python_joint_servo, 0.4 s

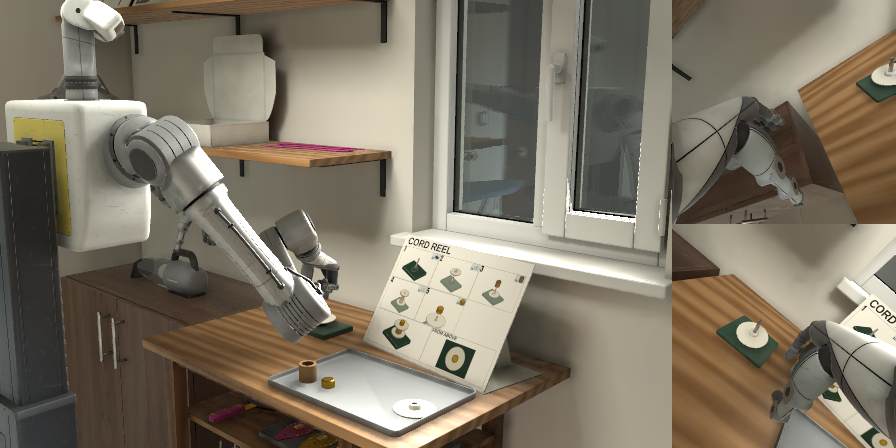R joints 24 30 -46 115 11 -78 53, 586 -117 127, 1 6 -100, 99 15 2, 35, tips 14 15 126, 16 87 128, 7 47 80, -11 44 72. L joints 91 75 -112 127 -141 55 -80, 517 293 217, 0 0 -100, -99 -12 0, 104, tips 9 10 133, 25 -112 135, 6 -113 135, -11 -113 131. Torso joints 881. Base. Camera -704 -1446 673, 70 69 -19, 70 -72 -1
right.servo_j([0.417, 0.530, -0.800, 2.003, 0.198, -1.369, 0.918])
right.gripper.move(0.035)
right.move_thumb(0.014, 0.015, 0.126)
right.move_index(0.016, 0.087, 0.128)
right.move_middle(0.007, 0.047, 0.080)
right.move_ring(-0.011, 0.044, 0.072)
left.servo_j([1.589, 1.315, -1.953, 2.209, -2.462, 0.961, -1.389])
left.gripper.move(0.104)
left.move_thumb(0.009, 0.010, 0.133)
left.move_index(0.025, -0.112, 0.135)
left.move_middle(0.006, -0.113, 0.135)
left.move_ring(-0.011, -0.113, 0.131)
torso.move(0.881)
base.move(0.000, 0.000, 0.000)

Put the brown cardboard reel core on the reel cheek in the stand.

right.servo_j([0.200, 0.699, -0.760, 2.195, 0.182, -1.307, 0.901])
right.move_thumb(0.013, 0.015, 0.126)
right.move_index(0.016, 0.086, 0.127)
left.servo_j([1.587, 1.312, -1.953, 2.207, -2.464, 0.961, -1.388])
torso.move(0.882)
